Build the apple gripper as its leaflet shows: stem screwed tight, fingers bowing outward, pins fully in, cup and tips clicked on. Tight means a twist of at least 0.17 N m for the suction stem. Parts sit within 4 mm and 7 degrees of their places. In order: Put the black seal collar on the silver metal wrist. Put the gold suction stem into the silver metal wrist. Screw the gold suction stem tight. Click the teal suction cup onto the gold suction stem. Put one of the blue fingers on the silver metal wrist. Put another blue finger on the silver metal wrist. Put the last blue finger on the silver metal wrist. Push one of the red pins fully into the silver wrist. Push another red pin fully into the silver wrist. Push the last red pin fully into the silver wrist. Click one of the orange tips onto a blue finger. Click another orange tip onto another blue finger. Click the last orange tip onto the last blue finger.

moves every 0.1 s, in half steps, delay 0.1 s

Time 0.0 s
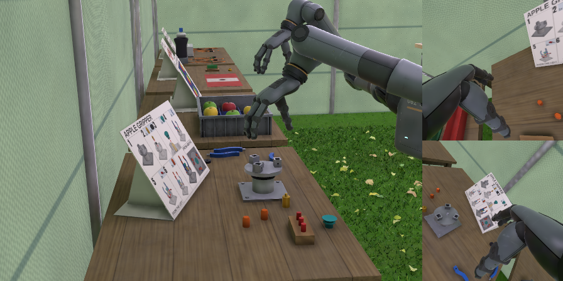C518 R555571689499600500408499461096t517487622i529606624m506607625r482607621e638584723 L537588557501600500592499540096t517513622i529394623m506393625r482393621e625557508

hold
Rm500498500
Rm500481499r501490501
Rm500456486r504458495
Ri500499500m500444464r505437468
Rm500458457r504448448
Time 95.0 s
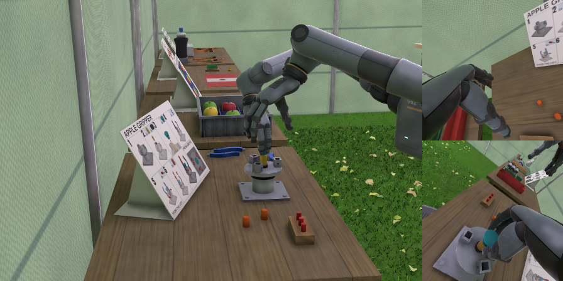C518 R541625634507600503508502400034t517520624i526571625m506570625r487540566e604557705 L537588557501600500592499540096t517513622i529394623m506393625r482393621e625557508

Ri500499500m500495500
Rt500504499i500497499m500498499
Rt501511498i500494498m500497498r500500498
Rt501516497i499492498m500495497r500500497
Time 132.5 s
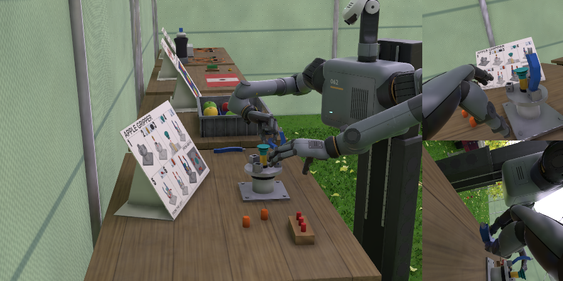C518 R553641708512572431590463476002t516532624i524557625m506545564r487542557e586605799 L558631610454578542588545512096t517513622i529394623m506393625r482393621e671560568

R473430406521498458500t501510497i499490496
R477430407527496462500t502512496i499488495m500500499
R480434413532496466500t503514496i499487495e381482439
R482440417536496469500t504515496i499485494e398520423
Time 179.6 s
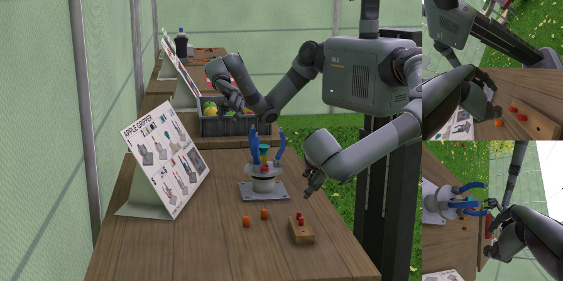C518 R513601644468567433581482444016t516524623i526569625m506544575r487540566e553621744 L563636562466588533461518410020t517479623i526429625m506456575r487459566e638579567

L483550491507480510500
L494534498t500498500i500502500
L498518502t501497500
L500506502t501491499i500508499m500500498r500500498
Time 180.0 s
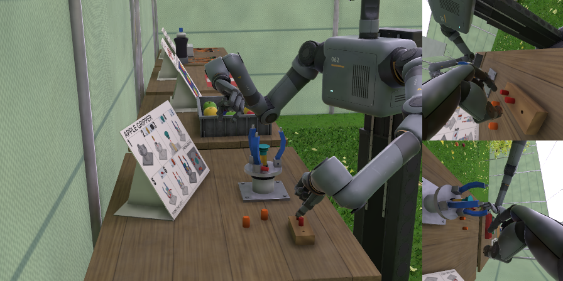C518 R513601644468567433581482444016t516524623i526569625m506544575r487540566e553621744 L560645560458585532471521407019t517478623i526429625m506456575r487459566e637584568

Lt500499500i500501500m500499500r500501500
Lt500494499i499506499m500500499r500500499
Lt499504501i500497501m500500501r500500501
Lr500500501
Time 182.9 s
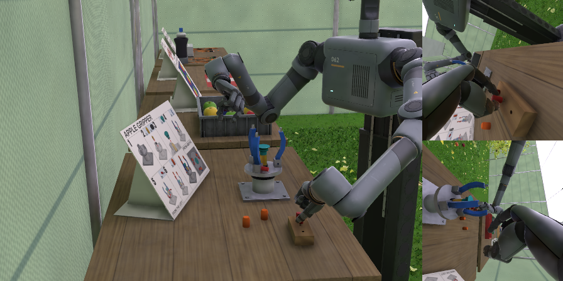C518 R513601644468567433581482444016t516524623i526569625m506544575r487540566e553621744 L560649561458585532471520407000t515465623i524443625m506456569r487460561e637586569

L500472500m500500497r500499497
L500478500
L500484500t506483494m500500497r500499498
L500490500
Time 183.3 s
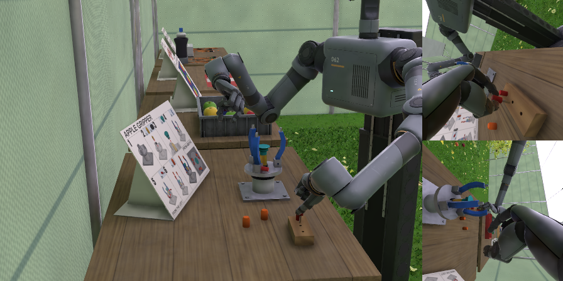C518 R513601644468567433581482444016t516524623i526569625m506544575r487540566e553621744 L560644560458585532471520407000t514465623i524443625m506456566r487459558e638583568

hold
Lm500499499r500499499
hold
hold
L500490502
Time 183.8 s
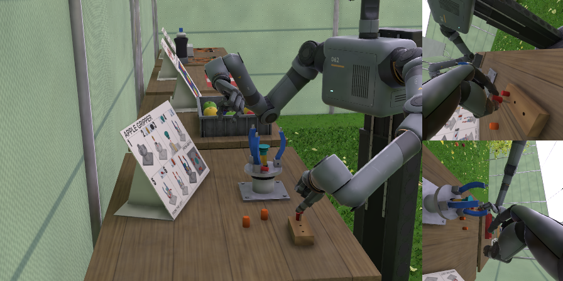C518 R513601644468567433581482444016t516524623i526569625m506544575r487540566e553621744 L560643560458585532471520407000t515466623i524443625m506455564r486458557e638583568

L500478502500498498500
L499460508497488492500
L499446516493474482500
L496444530490462473500
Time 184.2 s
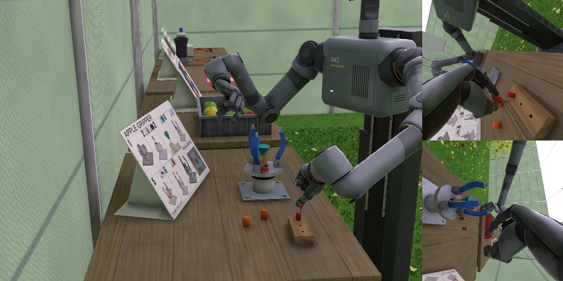C518 R512601644468567433581482444016t516524623i526569625m506544575r487540566e553621744 L560636562461588526481519404000t515466623i524443625m506455563r486458557e644578565

L495450540491454467500e547446484
L491460547493450464500e535450489
L490468549497448462500
L490476549501448462500
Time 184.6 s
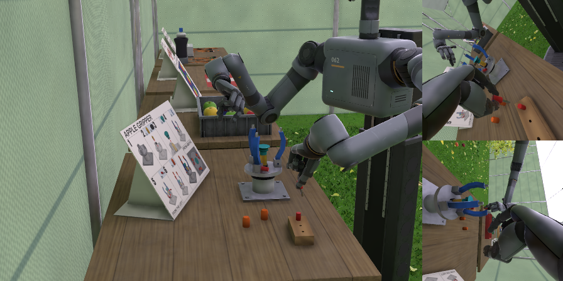C518 R513601644468567433581482444016t516524623i526569625m506544575r487540566e553621744 L559627571480598509521513403000t515466623i524443625m506455563r486458557e652568563

L489482547505448462500
L489486547509446461500t507483494r500499500
L489488545513446463500
L491492543517448465500
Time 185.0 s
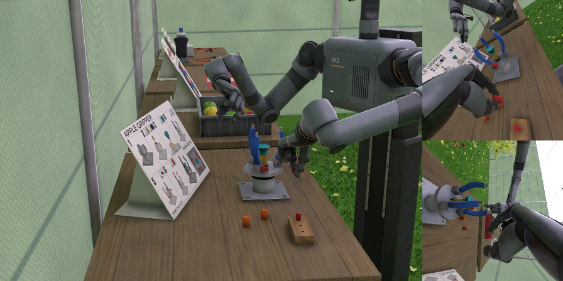C518 R513601644468567433581482444016t516524623i526569625m506544575r487540566e553621744 L557624581505599512559507419000t516466623i524443625m506455563r486457556e651563563

L491496543520448466500
L493500543524448470500
L495502540526448472500
L495504538530446474500
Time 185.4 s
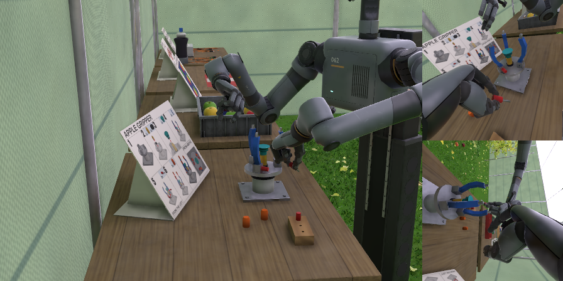C518 R512601644468567433581482444016t516524623i526569625m506544575r487540566e553621744 L556623589518594529583501444000t516466623i524443625m506455563r486457557e651562563

L495508538532446476500
L497512538535448479500
L497514536535448483500
L499520538537448487500
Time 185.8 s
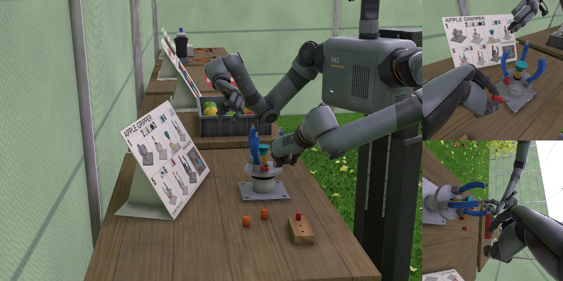C518 R513601644468567433581482444016t516524623i526569625m506544575r487540566e553621744 L555625599517580558598494480000t516466623i524443625m506455563r486457557e654563563

L501524540538448493500
L501528542536450497500
L501534544536452499500
L501536542530458502500
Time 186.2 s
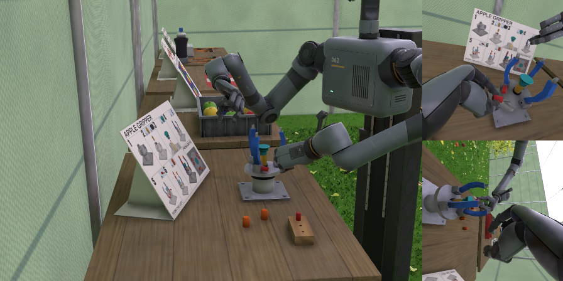C518 R513601644468567433581482444016t516524623i526569625m506544575r487540566e553621744 L554630609491558581598489519000t516466623i524443625m506455563r486457557e665571563

L501538540524468502500
L500532532514480503500e517542511
L500524524508488501500e507528508
L499518518e504522506
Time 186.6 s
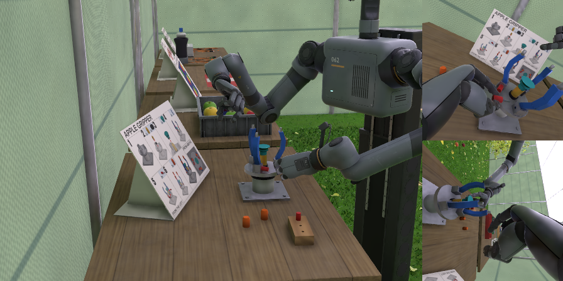C518 R513601644468567433581482444016t516524623i526569625m506544575r487540566e553621744 L553637616476548585593486534000t516466623i524443625m506455563r486457557e669580566

L499512512
L498506506
L500504504
hold
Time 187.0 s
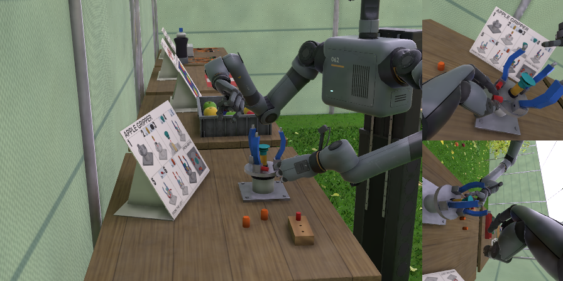C518 R513601644468567433581482444016t516524623i526569625m506544575r487540566e553621744 L553639618475547585593486535000t516466623i524443625m506455563r486457557e668582566

hold
hold
L500500504
L500500506498502500500
L501500510498504500500
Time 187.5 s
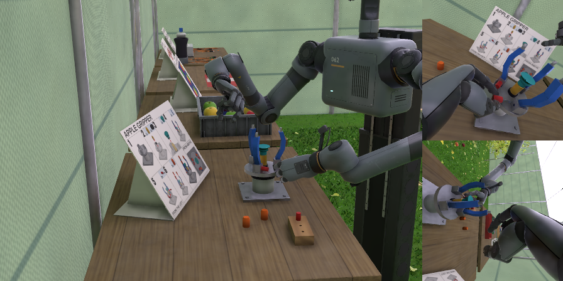C518 R513601644468567433581482444016t516524623i526569625m506544575r487540566e553621744 L553639619476548585593486534000t516466623i524443625m506455563r486457557e668582566

L501502510498504500500
L501502510
L501500508
L501500508
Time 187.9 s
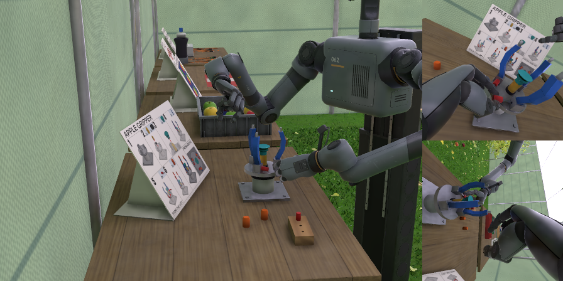C518 R513601644468567433581482444016t516524623i526569625m506544575r487540566e553621744 L554639621477548585594487532000t516466623i524443625m506455563r486457557e667582566

L501500508
L499500508
L499500508
hold
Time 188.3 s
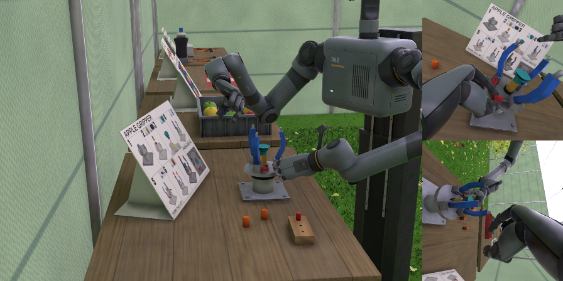C518 R513601644468567433581482444016t516524623i526569625m506544575r487540566e553621744 L553639622477548585594487533000t516466623i524443625m506455563r486457557e667583566

hold
hold
L500500504
L499500508
L499500512
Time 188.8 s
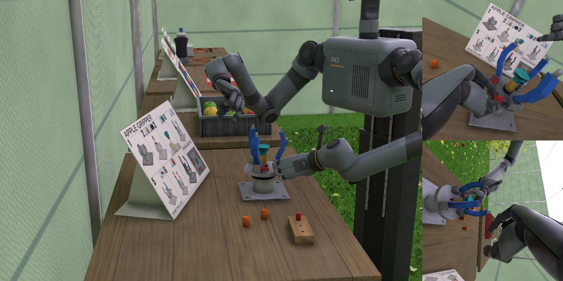C518 R513601644468567433581482444016t516524623i526569625m506544575r487540566e553621744 L554639623477548585594487532000t516466623i524443625m506455563r486457557e667583566

L499498516
L499498518
L499500518
L499500514
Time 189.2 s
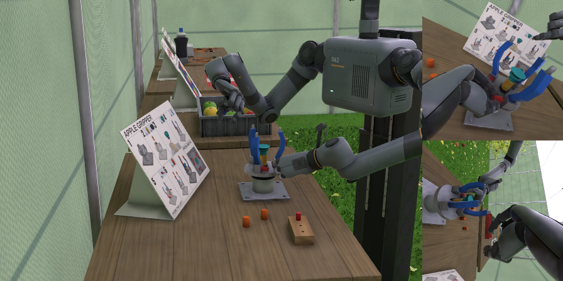C518 R513601644468567433581482444016t516524623i526569625m506544575r487540566e553621744 L553639627477548585594487532000t516466623i524443625m506455563r486457557e665583566

L499500510
hold
hold
hold
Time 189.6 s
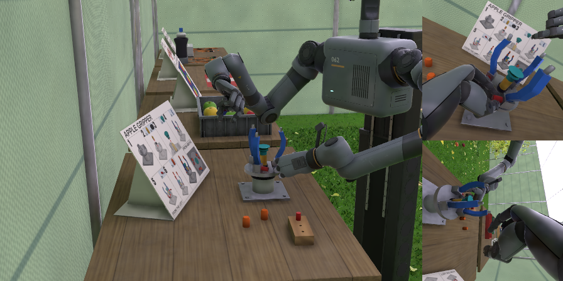C518 R513601644468567433581482444016t516524623i526569625m506544575r487540566e553621744 L553639627477548584594487533000t516466623i524443625m506455563r486457557e665583566

L500498504
L500500502t504487496i499514494
L500500502t501496499i499505498
Lt500501500i500499500
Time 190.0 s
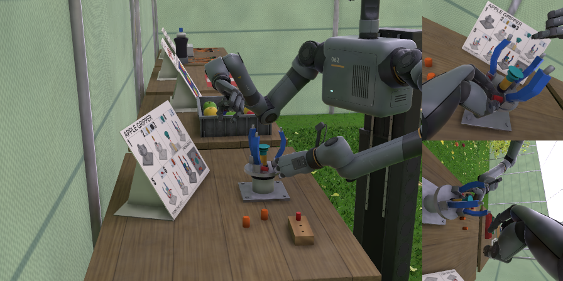C518 R513601644468567433581482444016t516524623i526569625m506544575r487540566e553621744 L553639627477548585594487533000t516466623i524443625m506455563r486457557e665583566

Lt500501500i500499500
Lt500502500i500499500
Lt501502500i500498500
Lt501506500i501493500m500500502r500501502
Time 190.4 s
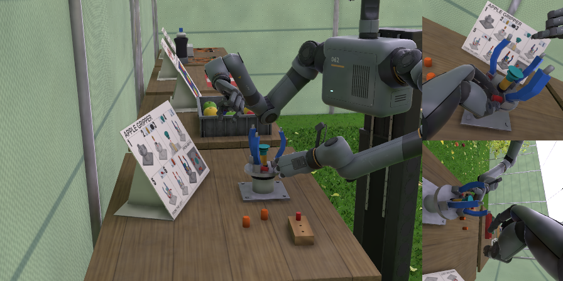C518 R513601644468567433581482444016t516524623i526569625m506544575r487540566e553621744 L553639628477548585594487532004t515468623i525441625m506455563r486457557e665583566

Lt501506500m500501505r500501505
Lt500503501m500502507r500501505
Li500499500m500501507r500501505
L500498498m500500506r500501505
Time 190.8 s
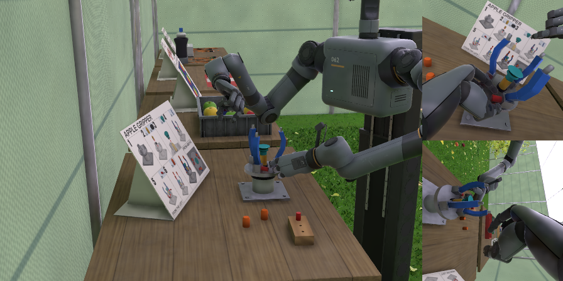C518 R513601644468567433581482444016t516524623i526569625m506544575r487540566e553621744 L553639628477548585594487532012t516473623i525434625m506456568r487458561e665584566

L502496494r500501504
L503492486t501500500r500501503
L506486475m500500501
L510482469m500500501
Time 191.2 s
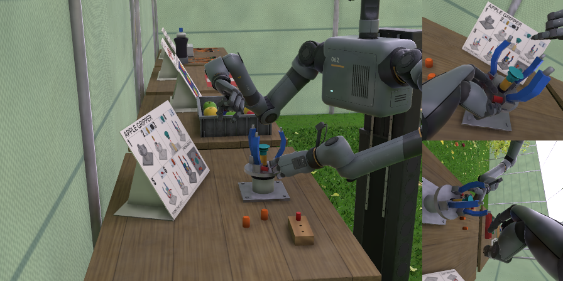C518 R513601644468567433581482444016t516524623i526569625m506544575r487540566e553621744 L554638626478548585594487532011t517473624i525434625m506456574r487460566e667581566

L508484473
L505490482
L501494492
hold
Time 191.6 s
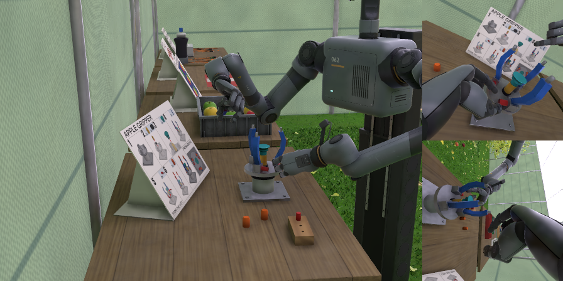C518 R513601644468567433581482444016t516524623i526569625m506544575r487540566e553621744 L555635621477548585594487533011t517473624i525434625m506456575r487460566e669579565

L500500500
hold
R500500500 L500500498500502500500t500502500i500498500
R498508502500500498500 L502496494498504500500t500506500i501494500
R496520502500502494500 L501488488494506498500
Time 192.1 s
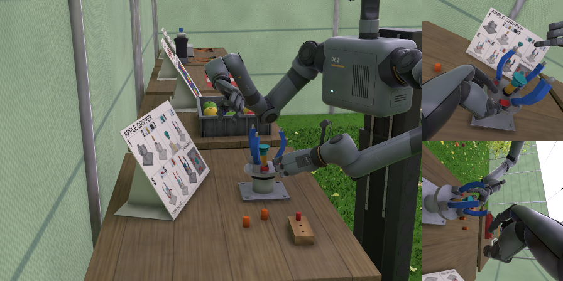C518 R513601644468567433581482444016t516524623i526569625m506544575r487540566e553621744 L555635620478548585594487532013t517474624i525433625m506456575r487460566e669578565

R490540503503506486500 L500478478488514499500
R486558505504512478500 L497466466478526498500i500499500
R484572507503518466500 L499464458468536498500
R482582507501520458500 L499462454462542501500
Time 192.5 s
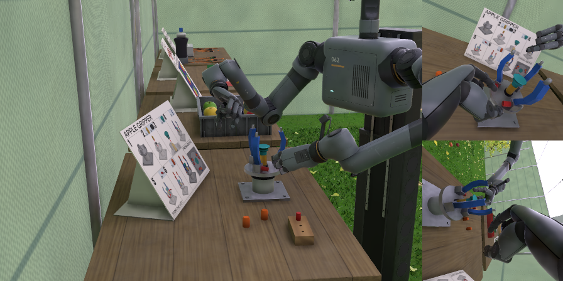C518 R510611645473572436574473438016t516524623i526569625m506544575r487540566e557624745 L555630615490559580597489520020t517479624i526429625m506456575r487460566e663565563

R482578507499518460500 L501470456458546503500
R486566507498514470500 L501474458456548507500
R490546507499510484500 L501480460459550511500
R494530504499506492500 L501484462459550515500
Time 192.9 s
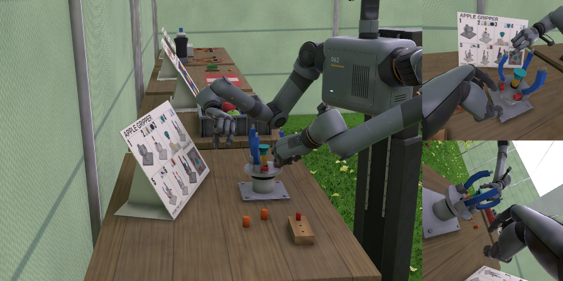C518 R507627647486577438557455431016t516524623i526569625m506544575r487540566e563627745 L556625605511580559599495489020t517479624i526429625m506456575r487460566e657557563

L503490462461550519500
L505494462464548523500
R500500500 L505496460466548527500
L507500457468548530500
